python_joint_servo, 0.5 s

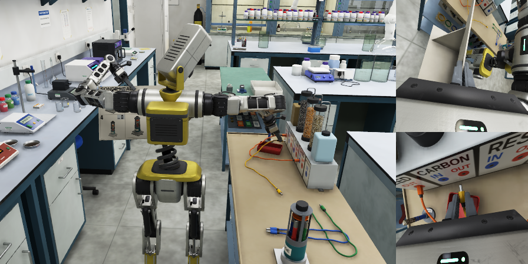R joints 84 72 -112 80 56 -65 -65, 436 -601 92, 11 -54 -83, -99 -1 -12, 15. L joints 76 59 -50 83 130 -109 151, 415 259 377, -25 -70 -67, -86 -15 48, 3. Torso joints 463. Base. Camera -1407 -182 886, 92 4 -38, 5 -100 2
right.servo_j([1.472, 1.260, -1.957, 1.389, 0.982, -1.138, -1.132])
right.gripper.move(0.015)
left.servo_j([1.335, 1.022, -0.868, 1.442, 2.266, -1.897, 2.628])
left.gripper.move(0.003)
torso.move(0.463)
base.move(0.000, 0.000, 0.000)

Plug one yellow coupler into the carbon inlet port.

right.servo_j([1.391, 1.115, -1.927, 1.134, 1.050, -1.003, -1.178])
right.gripper.move(0.000)
left.servo_j([1.336, 1.021, -0.868, 1.439, 2.270, -1.899, 2.630])
left.gripper.move(0.000)
